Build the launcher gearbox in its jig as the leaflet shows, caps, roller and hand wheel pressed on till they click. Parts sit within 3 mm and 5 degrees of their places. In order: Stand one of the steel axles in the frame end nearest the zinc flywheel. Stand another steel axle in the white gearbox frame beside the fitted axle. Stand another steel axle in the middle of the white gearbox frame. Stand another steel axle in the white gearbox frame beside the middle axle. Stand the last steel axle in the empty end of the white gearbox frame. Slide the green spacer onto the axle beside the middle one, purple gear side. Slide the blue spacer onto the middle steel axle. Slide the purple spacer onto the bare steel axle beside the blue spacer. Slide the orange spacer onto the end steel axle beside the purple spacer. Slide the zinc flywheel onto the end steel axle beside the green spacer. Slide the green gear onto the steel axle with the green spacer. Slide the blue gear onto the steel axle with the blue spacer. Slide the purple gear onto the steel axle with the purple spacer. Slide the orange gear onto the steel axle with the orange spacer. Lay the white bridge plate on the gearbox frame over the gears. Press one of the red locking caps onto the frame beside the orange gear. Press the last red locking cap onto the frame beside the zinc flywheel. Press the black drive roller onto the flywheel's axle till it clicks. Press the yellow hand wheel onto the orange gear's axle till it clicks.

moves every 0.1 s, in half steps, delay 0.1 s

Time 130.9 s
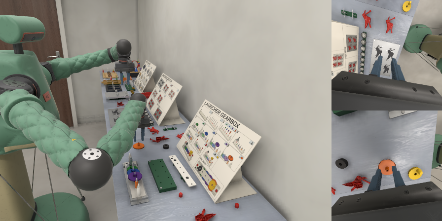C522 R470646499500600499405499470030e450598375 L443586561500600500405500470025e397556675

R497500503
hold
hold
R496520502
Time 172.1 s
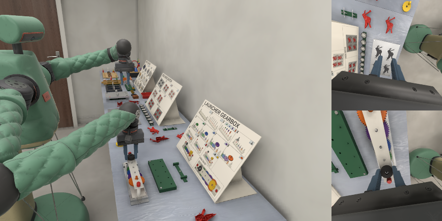C522 R467640449500600500405500469030e408584337 L443586561500600500405500470025e396556676

hold
R498494501500500500523
R495480509500502500500
R491462519500504500500e524496513
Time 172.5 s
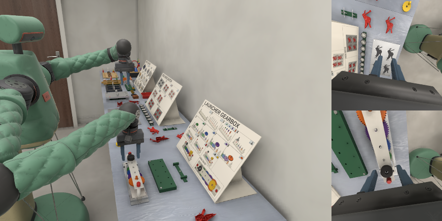C522 R467640449500600500405500469065e408584337 L443586561500600500405500470025e396556676

R479458549499508498500
R467466577500514500500
R458482596500516500500
R458498601500518500500
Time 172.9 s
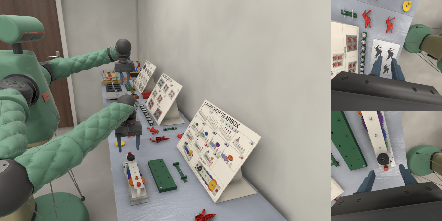C522 R463633458500600500403500475066e415585342 L443586561500600500405500470025e396556676

R456510601500518500500
R457518599500518500500e587540579
R456522600500518500500e585542584
R456526601500518500500e584544591
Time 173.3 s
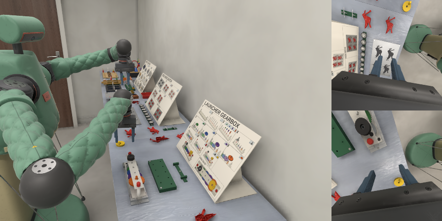C522 R455635478500600499401500488066e432593355 L443586561500600500405500470025e397556676

R458532596500518500500e575548591
R461536593502518499500e565550589
R469534571502514499500
R478528548500508500500
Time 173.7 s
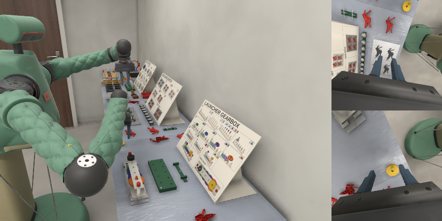C522 R446642498500600499400500501066e448602374 L443586562500600500405500470025e397556676

R487518524
hold
hold
R498496501
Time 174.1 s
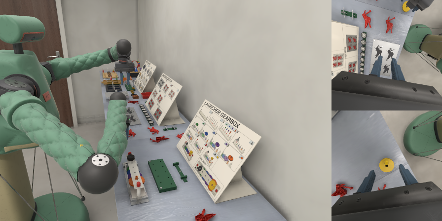C522 R444646504500600499400500505066e452606381 L443586561500600500405500470025e397555675

R498500501
R498514501
R497528499
R497534499502498499500
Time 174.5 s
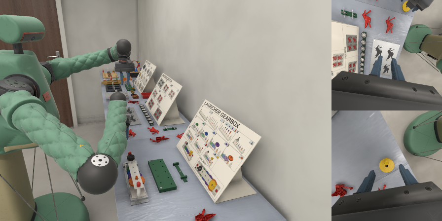C522 R444647504500600499400500505066e451606380 L443586561500600500405500470025e397556675

R497534499
R497526499
R498514501
hold
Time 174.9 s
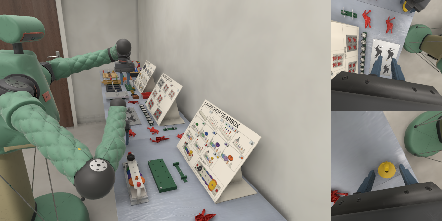C522 R444655504500600500400500504066e449610379 L443586561500600500405500470025e397556675

hold
R496498502500500500460
R496498502500500500460
R498498501500500500460
R498496501500500500460
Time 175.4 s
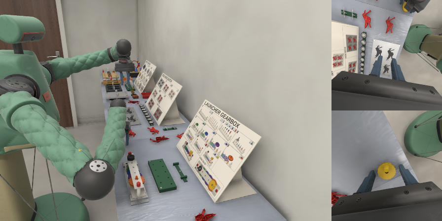C522 R443655504500600500400500504060e449610379 L443586561500600500405500470025e397556675

R498496501500500500490
R498498501500500500490
R498498501500500500490
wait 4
R500476496
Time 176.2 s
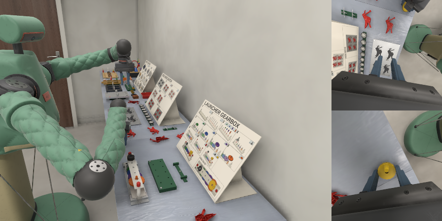C522 R444655504500600500400500504046e449610379 L443586561500600500405500470025e397556675

R502454486499498498500
R513436461499492498500
R522432437500488500500
R529438419498486501500e452442423
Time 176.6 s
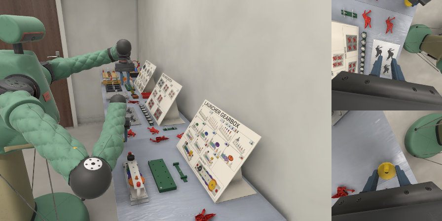C522 R446646498501600500400501500046e448606375 L443586561500600500405500470025e397556675

R531450409498484501500
R535460403498482501500
R535468403500482500500
R537470399500482500500
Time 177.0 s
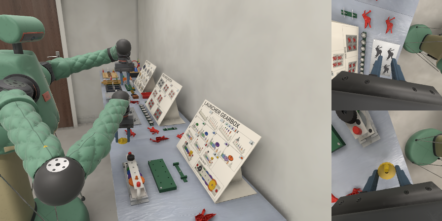C522 R453637479500600500401500488046e435594358 L443586561500600500405500470025e397556676

R536476397500482500500
R536480397499482498500
R537484399497482499500
R537486399497482499500
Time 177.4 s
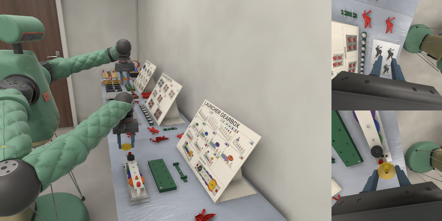C522 R461633458500600500403500475046e417586343 L443586561500600500405500470025e396556676

R538488397500482500500
R536492397500482500500
R536496400499482498500
R536502397497480499500
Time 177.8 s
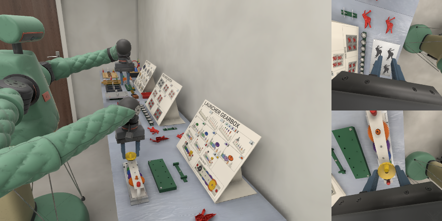C522 R469631437500600500407500463046e400579333 L443586561500600500405500470025e396556676

R535508403497482499500
R528516426500486500500
R517518450500492500500
R507512477
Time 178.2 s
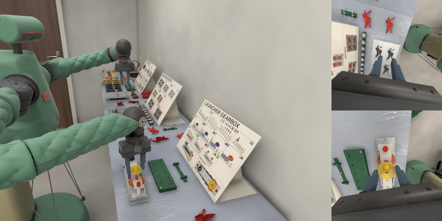C522 R476634419500600500412500452046e389574329 L443586561500600500405500470025e396556676

hold
hold
hold
hold
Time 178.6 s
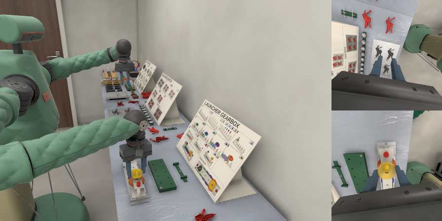C522 R477635417500600500412500452046e387574328 L443586561500600500405500470025e396556676

R498502501
R499506503
R497510503
R497512503
R498512501
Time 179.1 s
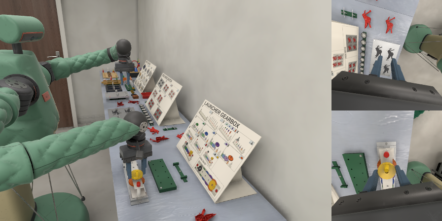C522 R477637417500600500412500452046e388574328 L443586561500600500405500470025e396556676

R498512501
hold
hold
hold
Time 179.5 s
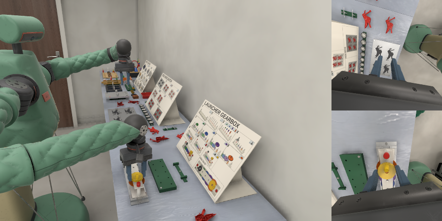C522 R477640417500600500412500452046e388574328 L443586561500600500405500470025e396556676

R498500501
R498508501
R498518501
R498520501
R498518501
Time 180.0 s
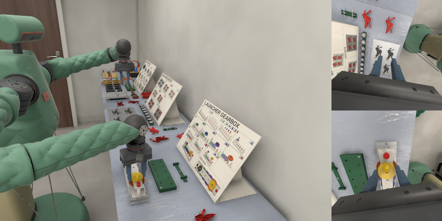C522 R477640417500600500412500452046e388574328 L443586562500600500405500470025e396556676

R498518501500498500500
hold
hold
R498504501
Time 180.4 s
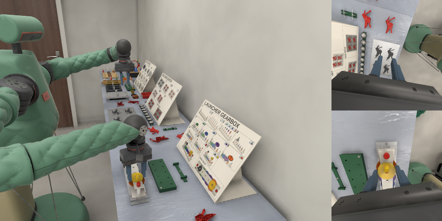C522 R477640417500600500413500451046e388575328 L443586561500600500405500470025e397556676

R496494502
R496492502
R496492502
hold
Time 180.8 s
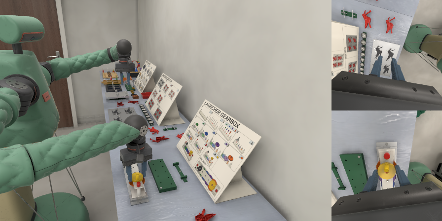C522 R477640417500600500413500451046e388575328 L443586561500600500405500470025e397556676

hold
hold
hold
R498500501
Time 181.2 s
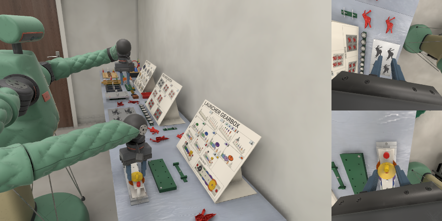C522 R477640417500600500413500451046e388574328 L443586561500600500405500470025e396556676

R498500501500500500514
R498500501
hold
hold
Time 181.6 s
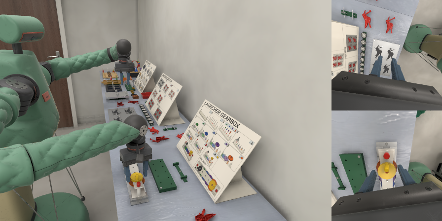C522 R477640417500600500413500451060e388574328 L443586561500600500405500470025e396556676

R496492502
R496472502
R498448501
R498422501
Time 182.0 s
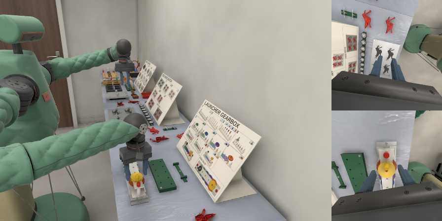C522 R477637417500600500413500451060e388574328 L443586561500600500405500470025e396556676

R496406502
R496400502
R499402503
R499416503
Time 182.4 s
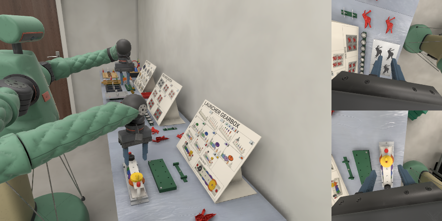C522 R477619417500600500413500451060e387573328 L443586561500600500405500470025e396556676

R498432501
R498460501
R496482502
hold
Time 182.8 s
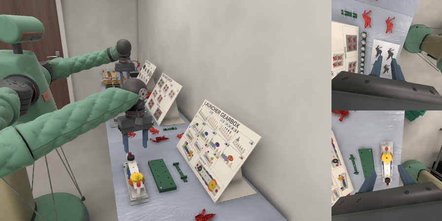C522 R477608417500600500413500451060e389573329 L443586561500600500405500470025e396556676

hold
hold
hold
hold
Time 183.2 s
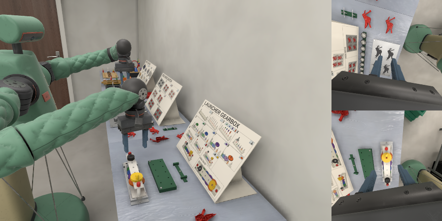C522 R477608417500600500413500451060e389573329 L443586561500600500405500470025e396556676

hold
hold
hold
hold
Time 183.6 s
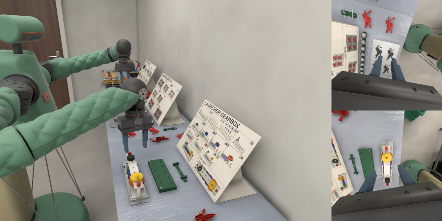C522 R477608417500600500413500451060e389573329 L443586561500600500405500470025e396556676

done
